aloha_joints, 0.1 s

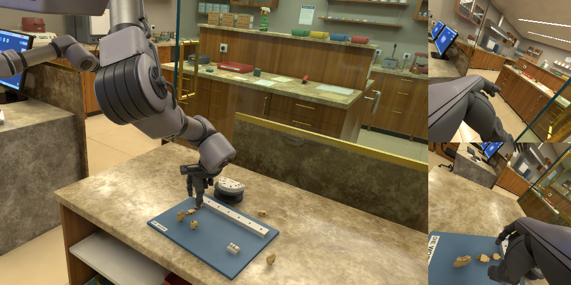R joints -41 33 108 64 -41 -64, 189 -338 65, 0 0 -100, 63 78 0, 26, tips 15 18 124, 23 75 125, 5 44 74, -11 40 66, -27 37 60. L joints -28 10 132 156 41 -75, 422 217 310, 80 -37 -47, -43 -90 -3, 96, tips 15 12 123, 26 -105 124, 5 -106 125, -16 -106 122, -40 -102 103. Torso joints 727. Base. Camera -473 -778 580, 79 47 -39, 54 -84 9
[-0.487, 0.174, 2.305, 2.729, 0.718, -1.312, 1.00, 0.015, 0.012, 0.123, 0.026, -0.105, 0.124, 0.005, -0.106, 0.125, -0.016, -0.106, 0.122, -0.040, -0.102, 0.103, -0.708, 0.576, 1.878, 1.111, -0.714, -1.113, 0.27, 0.015, 0.018, 0.124, 0.023, 0.075, 0.125, 0.005, 0.044, 0.074, -0.011, 0.040, 0.066, -0.027, 0.037, 0.060, 0.727, 0.000, 0.000, 0.000]

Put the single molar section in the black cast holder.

[-0.487, 0.173, 2.306, 2.728, 0.719, -1.311, 1.00, 0.015, 0.012, 0.123, 0.026, -0.105, 0.124, 0.005, -0.106, 0.125, -0.016, -0.106, 0.122, -0.040, -0.102, 0.103, -0.713, 0.588, 1.875, 1.130, -0.710, -1.129, 0.28, 0.015, 0.018, 0.125, 0.023, 0.075, 0.125, 0.005, 0.044, 0.075, -0.011, 0.040, 0.066, -0.027, 0.037, 0.059, 0.727, 0.000, 0.000, 0.000]
